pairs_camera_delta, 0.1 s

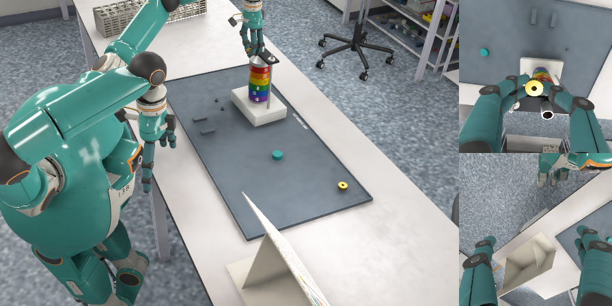R -157 21 1110, -1 76 65, 21 -64 74, 126, tips 0 -75 146, 12 74 147, -12 74 147. L 68 -339 1660, -2 76 65, -47 -58 67, 19, tips 0 18 144, 12 -17 146, -12 -18 146. Base. Camera 1108, 1 -76 -65

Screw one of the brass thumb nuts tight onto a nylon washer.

R: position x=+0 y=+0 z=+0 | L: position x=-1 y=-44 z=+16 rotation rx=+0.3 ry=-2.9 rz=-2.0 grip=-15 thumb thumb_x=+0 thumb_y=-10 thumb_z=-4 index index_x=+0 index_y=+10 index_z=-3 middle middle_x=+0 middle_y=+8 middle_z=-2 | base forward=+0 left=+0 turn_left=+0.0
